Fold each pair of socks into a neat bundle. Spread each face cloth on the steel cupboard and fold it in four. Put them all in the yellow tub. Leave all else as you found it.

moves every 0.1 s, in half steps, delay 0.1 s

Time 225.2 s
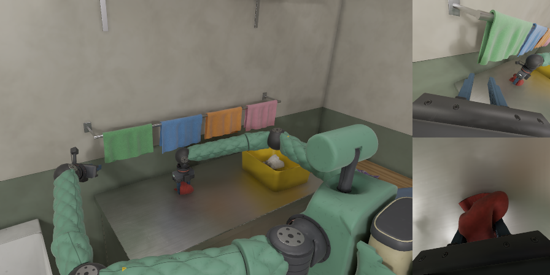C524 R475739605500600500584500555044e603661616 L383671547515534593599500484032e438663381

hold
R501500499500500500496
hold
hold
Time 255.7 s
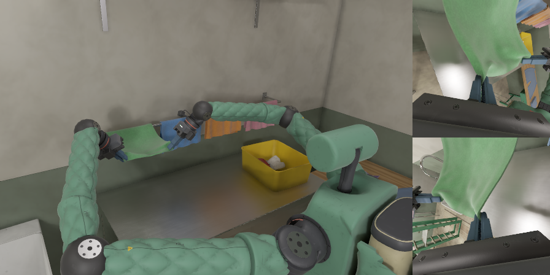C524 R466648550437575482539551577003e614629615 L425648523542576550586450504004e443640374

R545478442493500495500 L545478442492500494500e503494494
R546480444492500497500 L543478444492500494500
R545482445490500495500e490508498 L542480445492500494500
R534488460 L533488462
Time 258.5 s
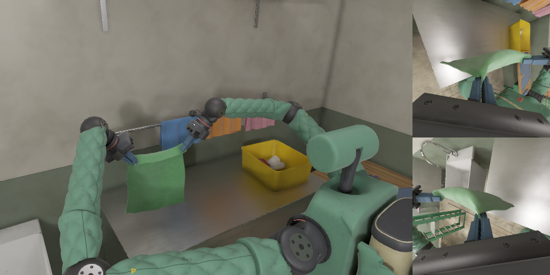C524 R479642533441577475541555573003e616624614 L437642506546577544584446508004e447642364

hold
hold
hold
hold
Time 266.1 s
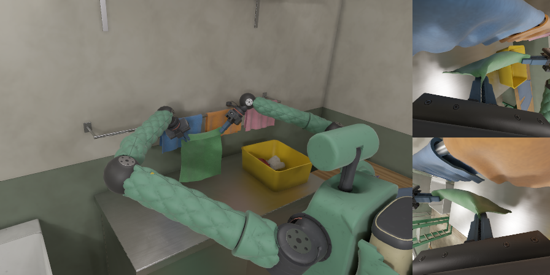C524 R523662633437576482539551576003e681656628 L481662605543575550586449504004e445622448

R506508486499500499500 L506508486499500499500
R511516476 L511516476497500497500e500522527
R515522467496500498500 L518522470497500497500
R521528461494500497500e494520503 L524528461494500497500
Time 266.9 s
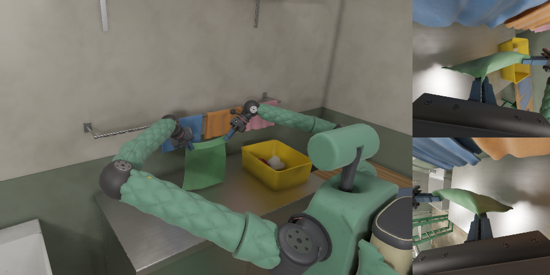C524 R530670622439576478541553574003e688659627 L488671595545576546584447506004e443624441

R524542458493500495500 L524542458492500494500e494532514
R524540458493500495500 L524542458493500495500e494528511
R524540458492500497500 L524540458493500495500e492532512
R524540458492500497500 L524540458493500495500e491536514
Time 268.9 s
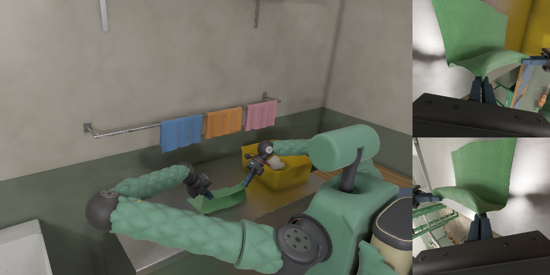C524 R556717582452577458550563559003e709675621 L513717555558577526574437522004e437640425

R524542461493500495500 L523542460493500495500
R523542460493500495500 L524542458493500495500
R523540457493500495500 L524542458493500495500e495534515
R526540457493502495500 L524540458494500497500e495528513
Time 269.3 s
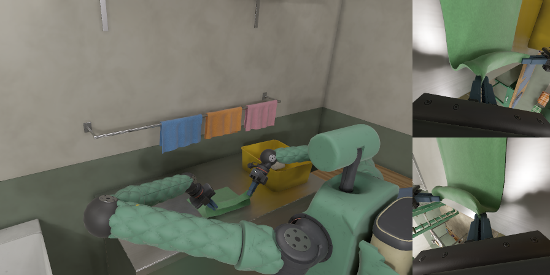C524 R560725575454577455552564557003e712678620 L518725548560577523573436524004e436643423

R526538460 L523540460496498498500e498528515
R523534463499500499500 L524534461497498497500e497528511
R521528467499500499500 L521528467e498528515
R514520476499500499500 L514520476499500499500e497524514
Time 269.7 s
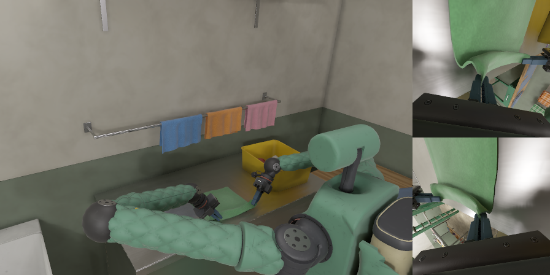C524 R566733566456576453553565554003e715681618 L524733539562576521571435526004e435646421

R508514485 L508514485e498524518
L503508492e499520520
R502502496 Le498520518
hold
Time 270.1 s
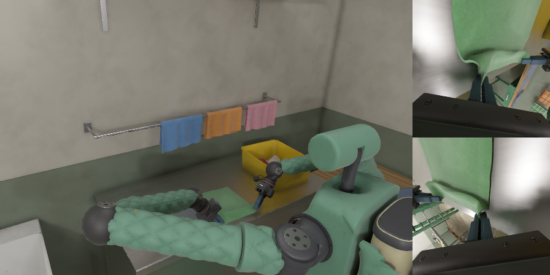C524 R567736564456576452554565554003e716682618 L525736537562576520571435527004e435646421

R502500496
hold
hold
L503500497
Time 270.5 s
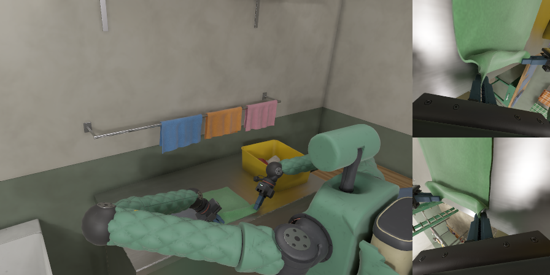C524 R568736564456576452554565554003e716682618 L525736537562576520571435527004e435647421

R501502499 L504500499
hold
L501502499
hold
hold
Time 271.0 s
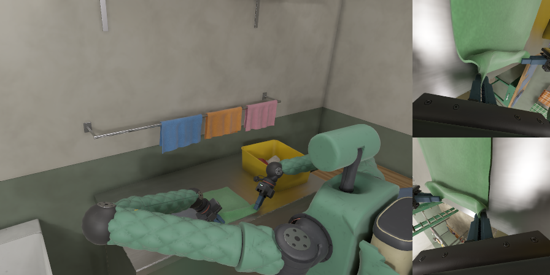C524 R568736564456576452554565554003e716682618 L526736537562576520571435527004e435646421

R501498499500500500512 L500498497500500500511
R501496499 L499498496
hold
R503500497 L499500496
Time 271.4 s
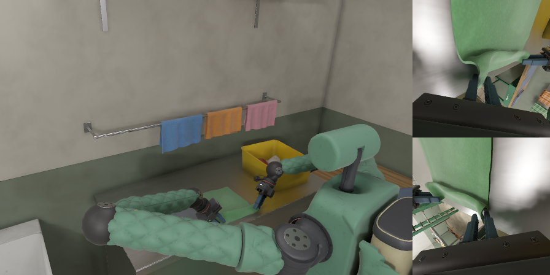C524 R568735564456576452553565554015e716681618 L525735537562576520571435526015e435646421

R506500500 L495500494
R508498503500500500504 L488498490500500500503
R518496508 L478496482
R524494511 L467494476
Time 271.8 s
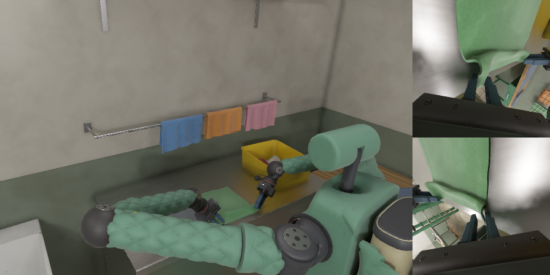C524 R569735565456576452553565554019e717681617 L523735536562576520571435526018e435647419

R526490514 L463490472
R526486514500500500505 L461486473500502503505e499510479
R518484511504490499500e487494507 L472484482501510507500e500498503
R508484506511480498500 L483484491505518512500e500494524
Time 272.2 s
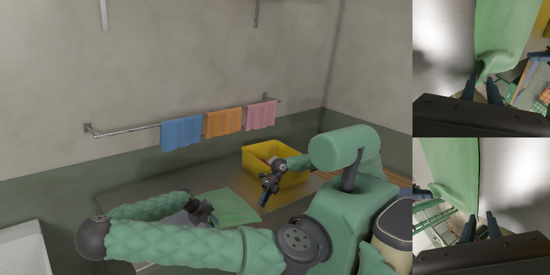C524 R575732568456576452553565555024e724680614 L516732531562576520572435525023e435648409

R501484504517474498500 L492486497505526514500
R499488501517470498505 L494486500505530517505
R497486503518468499500 L497486503506532519500
R497484503520468498500 L497486503506532519500
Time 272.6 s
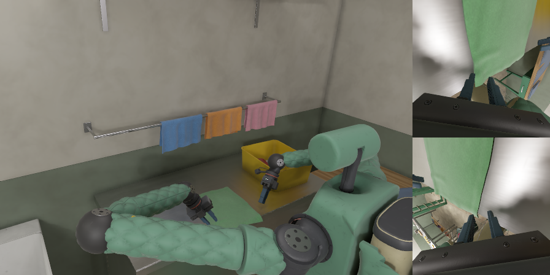C524 R575729570468583454539556573029e718677617 L513728531555583510583444505028e436643412

R496486501520468498500 L497488500506532519500
R496488501520470498504 L497488500508532517504e505484555
R497492500518470499500 L500492500508532517500
R499494499517470498500 L501494499505530517500
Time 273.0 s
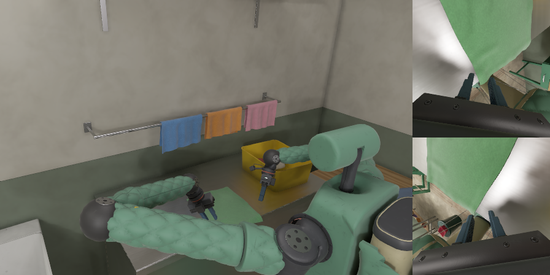C524 R574726571479589460521544587033e710675621 L513726531545589503588456482032e437638419

R497494497519468496500e437496523 L501496499505530517500
R496494496520468498500 L503494500506530519500
R495496491518468499500 L504494499506532519500
R495496491518470499503 L504496499506532519504
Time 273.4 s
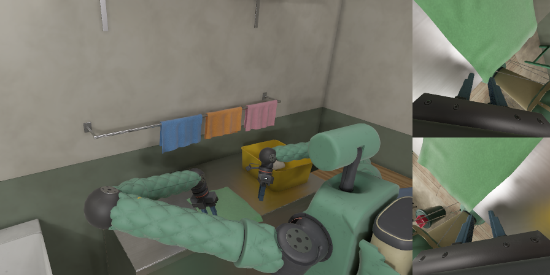C524 R573725570488594469499532595033e702673624 L513725532533594498586469460032e438634425

R492494491520468498500 L506496500508532517500
R490496493520468498500e437492517 L507496502508530517500e509488548
R490496490517470498500 L510498502506530519500
R490496490517470498500 L510498502506532519500
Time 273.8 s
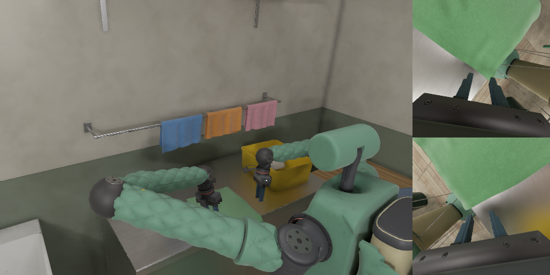C524 R571724569494598479480520596036e694671626 L514724532521598497579481442036e439630430

R489496488520468498500 L511498503506532519500
R488498487520468498504 L511498503508532517504
R488500487518470499500 L511498500506530516500e512494549
R488500487517472498500 L510498502505528514500e511492544
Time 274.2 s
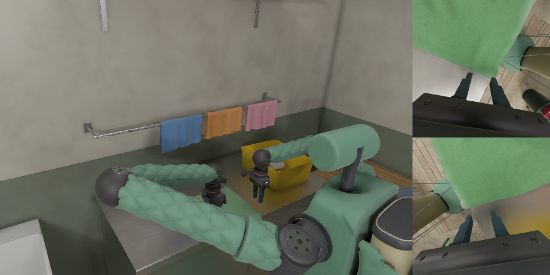C524 R569723567499600491458508591040e684668628 L516724533508600498565493424040e441626437

R490498490513478499500 L510498502505520512500
R495500494508488500500 L507500499502512509500
R499500496504494499500 L504502499501506504500
hold
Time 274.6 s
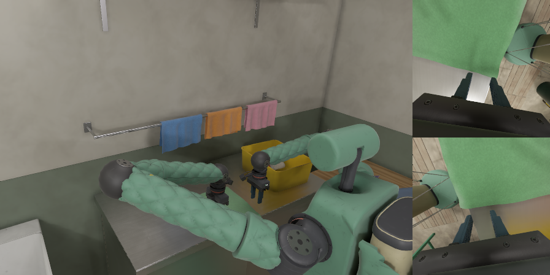C524 R567723566500600500446500584040e676667629 L518723534500600500555500416040e444622442

R499500496500500500500
hold
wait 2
R500502497
Re493504501 Le498512518
